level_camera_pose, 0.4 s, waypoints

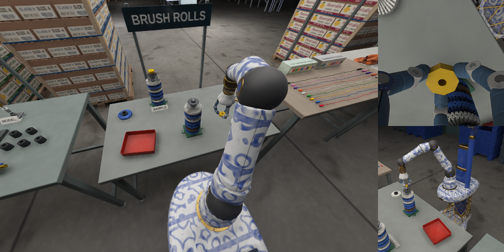R 197 528 538, 0 100 0, -80 0 -60, 32, tips 0 -23 146, 22 12 146, -20 12 146. Base. Head -17 50. Camera 724, 0 77 64, 100 0 0
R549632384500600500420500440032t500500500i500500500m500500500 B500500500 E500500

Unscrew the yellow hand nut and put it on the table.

R549655384500600500406500466017t500516493i478488488m520489489
